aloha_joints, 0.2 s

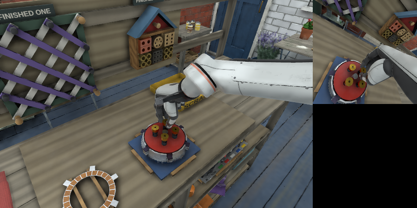R joints -6 -5 114 -33 44 23, 598 29 126, -1 -1 -100, 97 -26 -1, 15, tips 22 49 176, 34 86 178, 9 83 177, -14 58 82, -30 58 75. Torso joints 403. Base. Camera 238 390 614, 59 -51 -63, -63 -77 3
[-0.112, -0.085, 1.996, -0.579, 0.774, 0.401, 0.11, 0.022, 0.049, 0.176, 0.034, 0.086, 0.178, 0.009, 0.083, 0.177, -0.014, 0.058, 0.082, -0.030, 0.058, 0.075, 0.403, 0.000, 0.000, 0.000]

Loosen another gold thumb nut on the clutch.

[-0.035, -0.095, 2.006, -0.275, 0.689, -0.015, 0.00, 0.023, 0.073, 0.167, 0.031, 0.073, 0.174, 0.008, 0.073, 0.172, -0.015, 0.060, 0.080, -0.030, 0.059, 0.073, 0.403, 0.000, 0.000, 0.000]
